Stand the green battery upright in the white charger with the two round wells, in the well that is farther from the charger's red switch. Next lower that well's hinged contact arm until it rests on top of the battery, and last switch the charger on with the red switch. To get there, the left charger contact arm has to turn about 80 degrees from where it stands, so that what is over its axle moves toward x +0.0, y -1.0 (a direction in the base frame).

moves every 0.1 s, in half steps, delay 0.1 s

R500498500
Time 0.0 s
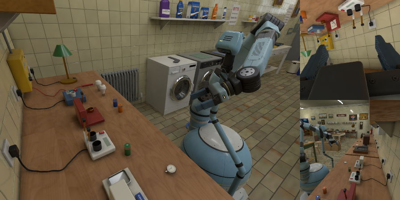C529 R549579395415552504494497400094e657504477

R498474494506496504500
R497438484515488509500
R500410474523482514500
R500400470527478514500
R502394466529476514500
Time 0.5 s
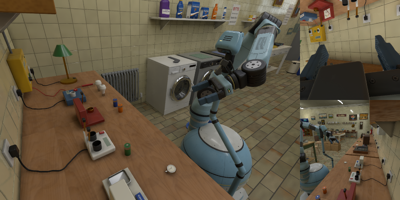C529 R549566391411546502503509400094e655503480

R500392468529476512500
R500394468527474512500
R496396470527474512500
R492398469527472512500
R486400471527472512500
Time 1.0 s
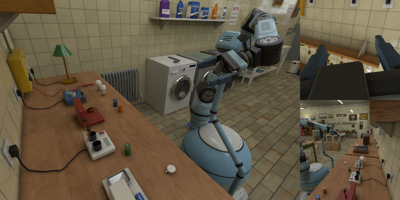C529 R549539383408537491523535409094e647498488

R478404476525472514500
R472408478523472514500
R465414479523470514500
R457420481523470516500
R449430482523472518500
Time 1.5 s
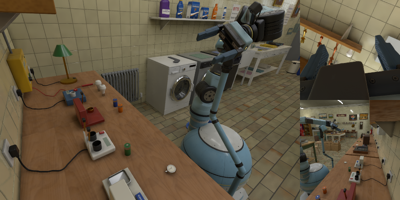C529 R541514377408530473540559430094e635494496

R443438486523472518500
R437448485521472518500
R433458487521474520500
R431470487521474522500
R428480491523474522500
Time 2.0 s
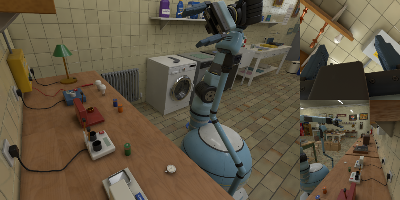C529 R526503373412522458543576451094e628493497

R430492491523474520500
R432504491523474520500
R438516492523474520500
R442526494523476520500
R448534494525476518500
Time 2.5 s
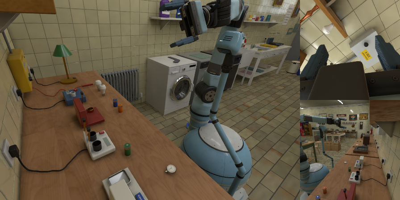C529 R508503370420517443536591478094e618492496

R452542497525476518500
R458550497525476516500
R464556499527476516460
R470562502529476514460
R474566502529476512461
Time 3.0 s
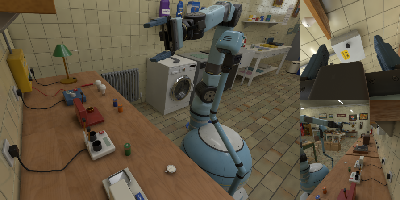C529 R497517370431521431522597507086e609491495

R478572504529476510500
R481576507529478510500
R487578511531478510500
R487580513531478508500
R489580515531478508500
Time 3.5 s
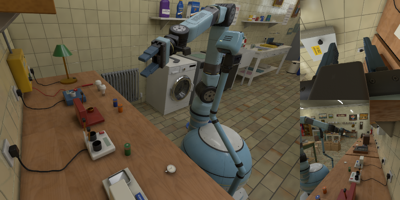C529 R492536372443533425508593536051e600492495

R493582516534478506500
R495582520534480506500
R494584522532480506500
R496582522531478508500
R494580524533480508500
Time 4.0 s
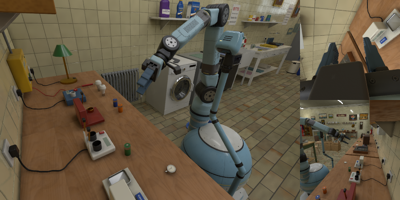C529 R490558376454551427492579561051e591493495

R496578524534480506500
R496576524534480506500
R494578526533480508500
R496576524531478508500
R496574526532478506500
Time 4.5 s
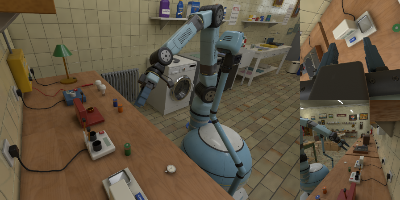C529 R489579383462568438473557578051e582494493

R494572526534480506500
R494572524533480508500
R494572524531478508500
R494572526532478506500
R492572526534478506500
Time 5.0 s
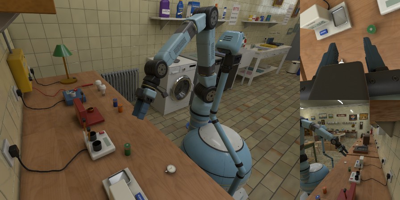C529 R487599389468582452454531583051e574497488

R492572524534478506500
R494572524532478504500
R494568524530482504500
R496560522526484504500
R499538514518488503500
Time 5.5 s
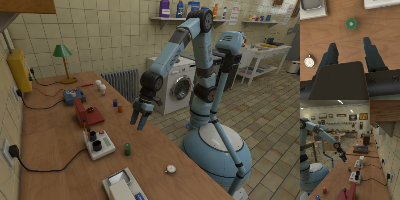C529 R485618396471591471438505578051e565501481

R499516508510496501500
hold
R500498500500500500500
hold
hold
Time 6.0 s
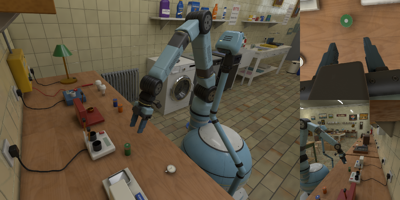C529 R485622397471593475435500576051e563502478

R502496498
hold
R502496498
R502494498
hold
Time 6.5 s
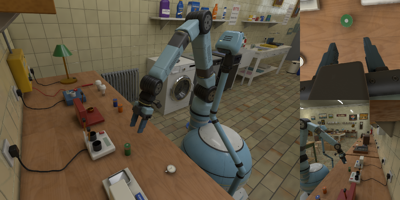C529 R485621397471593475435500576051e563502478

hold
hold
R489520489
R478542476
R470560468
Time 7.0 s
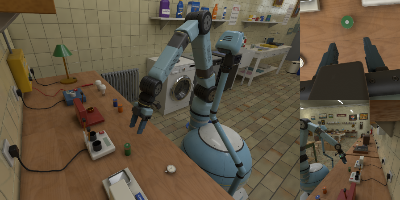C529 R484624395471592475435500576051e562503477

R468564468
R470562470
R476552478
R481542483
R487536489500498500500
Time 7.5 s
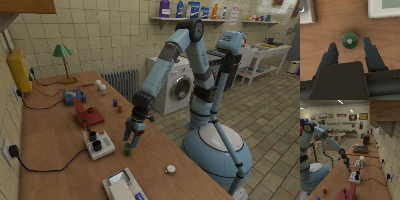C529 R476639388471593476435500576051e550512467

R494520494
hold
hold
R500498500500500500460
R500498500500500500460
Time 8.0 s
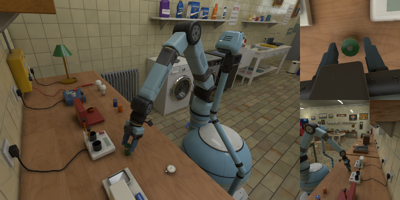C529 R475643387472593475434500575051e546515464

R500498500500500500460
hold
R500498500500500500460
R500498500500500500467
hold
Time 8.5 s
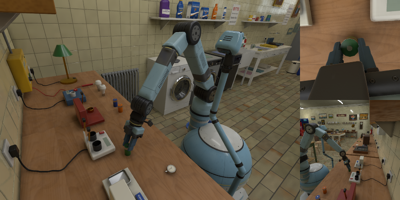C529 R475643387472593475434500575032e546515464

hold
hold
hold
hold
hold
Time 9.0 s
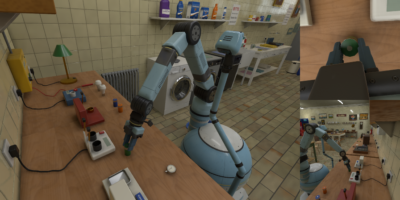C529 R475643387472593475434500575032e546515464

hold
R498498500
hold
hold
hold
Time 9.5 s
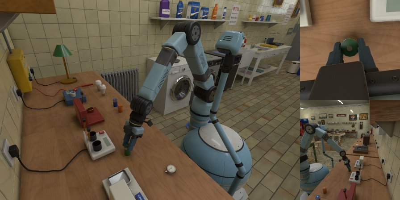C529 R475643387472593475434500575032e546515464

R502476500
R500450500500502502500
R496420500
R488406499498504504500
R462410499493506508500
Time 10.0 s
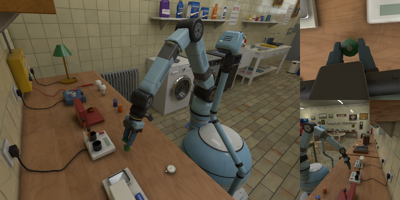C529 R474632387470592475435499576032e550512467

R434428499491508509500
R410458502491508511500
R398480503491510513500
R402496501493508512500
R412500502493506510500
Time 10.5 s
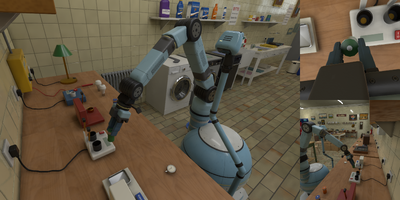C529 R454619387460587471441499581032e548511470

R426504501496504506500
R440508502498504504500
R464516499
R486518501
R496512500
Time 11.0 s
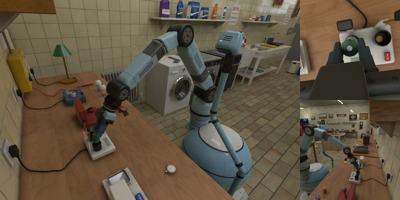C529 R438623387456585471443499582032e538519468

R500502498
hold
hold
R502496500
hold
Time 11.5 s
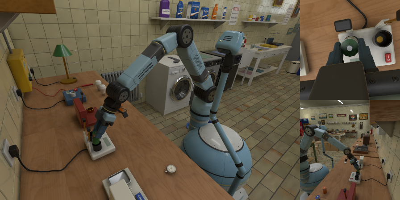C529 R438624387456585470443499582032e538519467

hold
hold
R502496500
hold
hold
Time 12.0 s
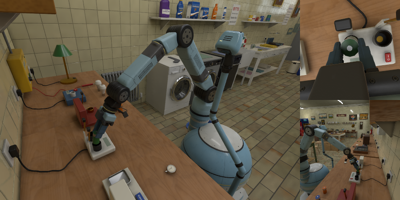C529 R439624387456585470443499582032e538519467

hold
R500502500498500500500
R498508500
R500508500
R502506500
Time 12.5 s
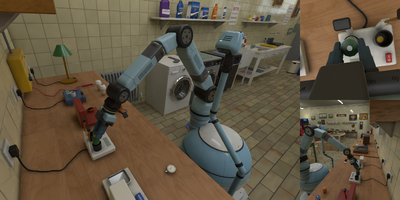C529 R438625387456585470443500582032e537519468

hold
R504500502
hold
R504498500
R502500500
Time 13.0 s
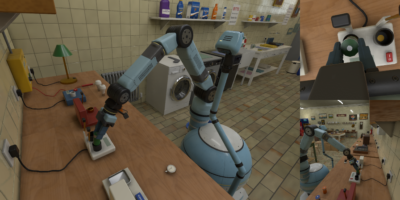C529 R439626388456585470443500582032e537519467

R502500500
R500502500502500498500
R498502498504500494500
R496504498507500488500
R496504496509500487500
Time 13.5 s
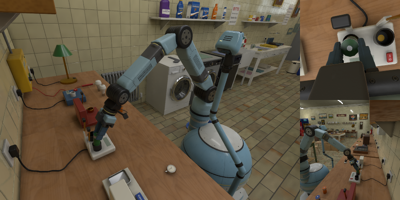C529 R439627387458586471443500582032e537520467

hold
hold
R500498500500500500500
R500498500
hold
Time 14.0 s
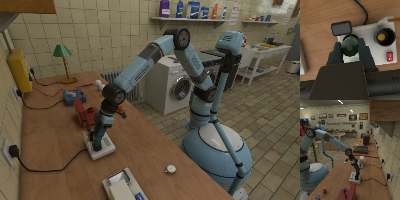C529 R438628387463589474443500582032e534522466

hold
R498502500502500494500
R498508498507500490500
R498514498507500490500
R498514498504500494500
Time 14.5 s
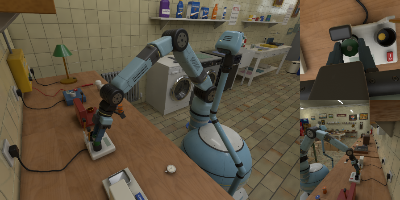C529 R438629387467591477443500582032e532524466

R498516500502500496500
R500516500
R500510500
R500506500
hold
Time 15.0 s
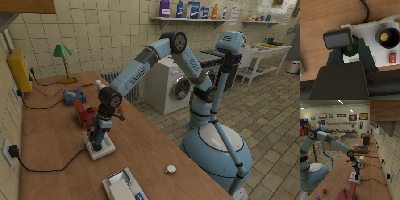C529 R438633387469592478443500582032e529527465

hold
hold
hold
hold
R500498500
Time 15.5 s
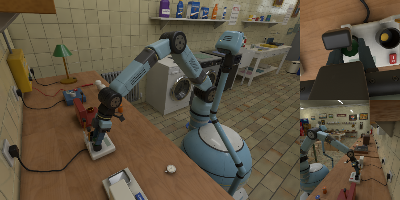C529 R438634387469592478443500582032e529527464

hold
hold
R500500500500500500513
hold
hold
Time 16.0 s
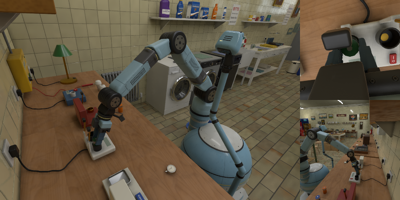C529 R437634387469593478443500582039e529527465

hold
R504486502498506498500
R510466507494518496500
R515450509492528493500
R517446509490534493500
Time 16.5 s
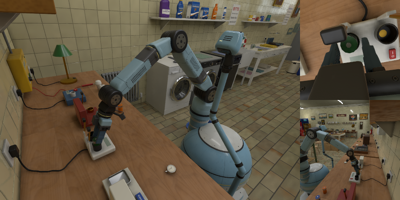C529 R439630388469593478450504587045e531525465

R514450507491536491500
R508454503491536491500
R502460500491536491487
R502460500491536491500
R502462500491536491500
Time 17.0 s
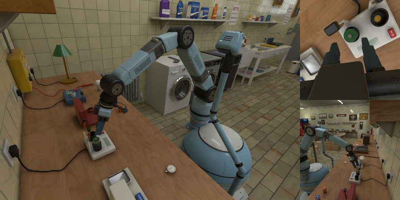C529 R441618389469593480481514597045e538520465

R500460502491536491500
R500462500491536491500
R502462500491536491500
R500462498489536491500
R498466498489534491500
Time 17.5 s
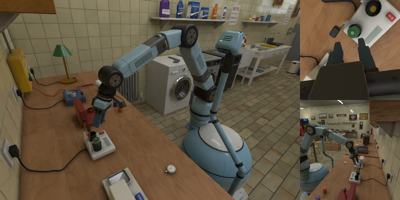C529 R441608389471594482515523596032e542518463

R492476495491534491500
R485484489490536493500
R479496484491536491500e492518469
R475500482491536491500e486524469
R475504482491536491500
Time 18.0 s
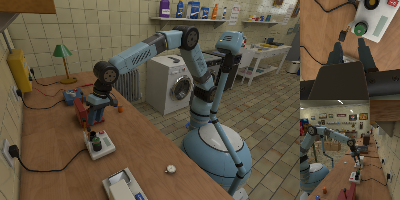C529 R438605387473595483547529584032e542519459

R479512484490536493500
R483522489490536493500
R487530491490534493500
R490532493490530493500
R494524494492524493500
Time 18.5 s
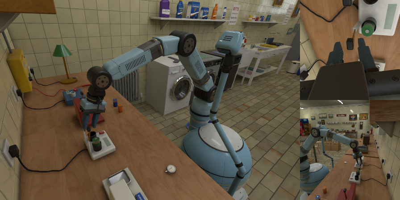C529 R433610383474595483572531562032e538525453

R496514498496514496500
R498504498498506500500
hold
R500498500
hold
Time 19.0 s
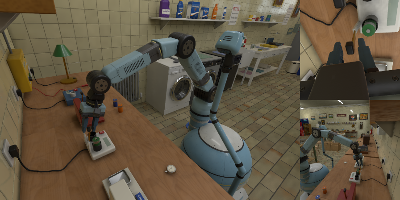C529 R432613383474595483578531554032e537527451

R500498500500500500493
R506498502
R512498507498500502500
R515498511498498504500
R517504511498498504500
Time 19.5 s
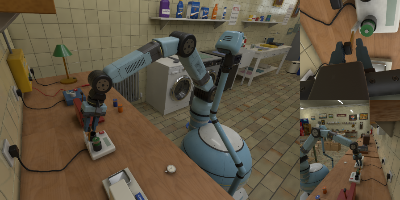C529 R434613384473595482578532554025e538526452

R519508511496500506500
R521510514496500506500
R523514516496500506500
R523518516498500506500
R521520516498500506500
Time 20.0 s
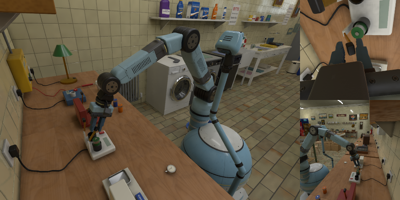C529 R439616387469593478576538553025e543521455

R519524511496500506500
R517526511496500506500
R515526509496500506500
R510526507498500504500
R506522504498500504500
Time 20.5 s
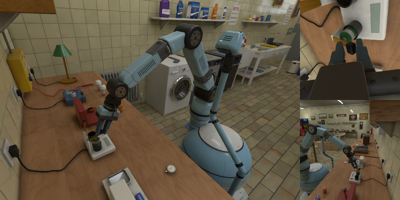C529 R443624391464590475574544551025e546517458

R504518502498500504500
R504516502498500504500
R502512500
R502508500498500502500
R502504500
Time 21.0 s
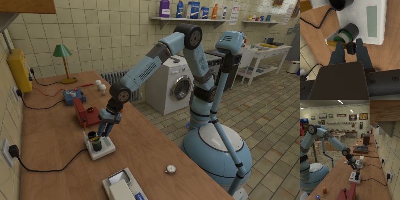C529 R444628391462589474573546551025e546518458

hold
hold
hold
R508484505
R511472513
R504470528502500498500
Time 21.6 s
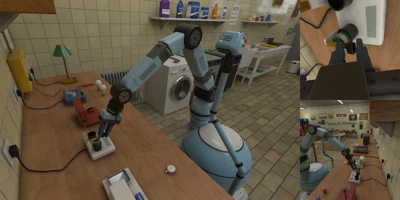C529 R445627392461588473572547550025e548516459

R489484543504500494475
R476498558507500492500
R467510566507500490500
R463522566507500490500
R464532560505500490500
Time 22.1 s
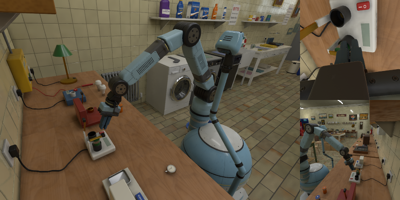C529 R441625403466591477574542552004e545516464

R471538544504500494500
R476540528502500496500
R485538509502500498500
R490534501
R496520494
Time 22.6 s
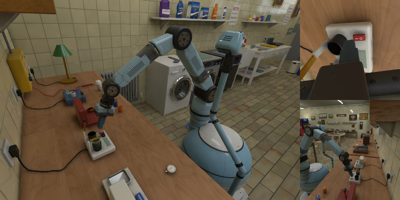C529 R433635414470593480577536553000e535521467

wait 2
R500498500
hold
R500502500
R498512496
R496516496
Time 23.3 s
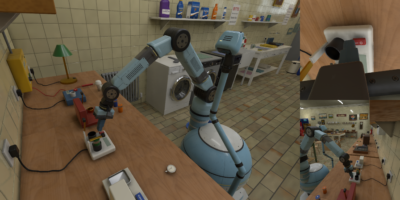C529 R433638413470593480577536553000e534523466

R498514498
R500508500
R500508500
R500506500
hold
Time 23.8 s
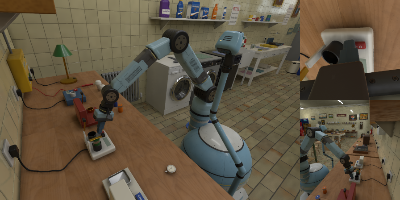C529 R432642412470593480577536553000e532524465

hold
R502502500
hold
R504498500
R510480505
R517456511500500498540
R532434522500500500540
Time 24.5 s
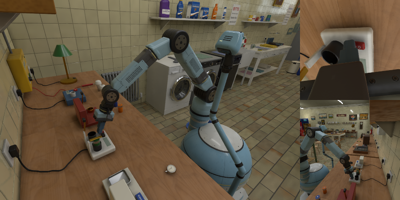C529 R433641413470593480577536553000e533524465

R548426532500500498540
R559418538502500498540
R561418542502500498540
R561418541500500498540
R555424538500500498540
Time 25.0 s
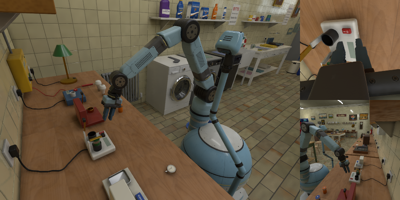C529 R445622421471594480577535554027e548510474

R544440529502500498540
R533456520502500498540
R517478511500500498540
R506490504500500500500
R500498500
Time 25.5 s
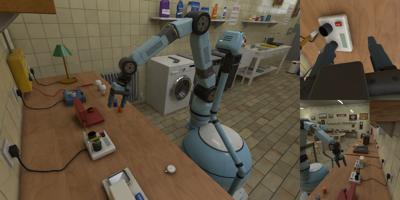C529 R455609428472594480577534554072e561502481

hold
hold
hold
hold
hold
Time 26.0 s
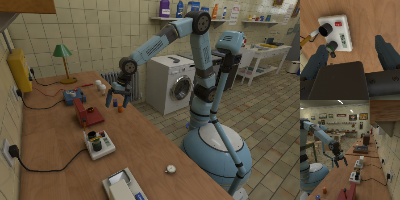C529 R455609428472594481577534554094e561502481

hold
hold
hold
hold
hold
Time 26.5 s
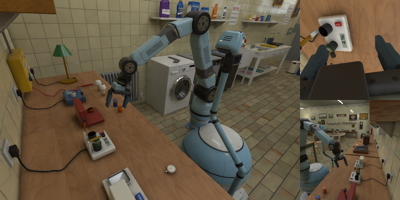C529 R455609428472594481577534554094e561502481

done
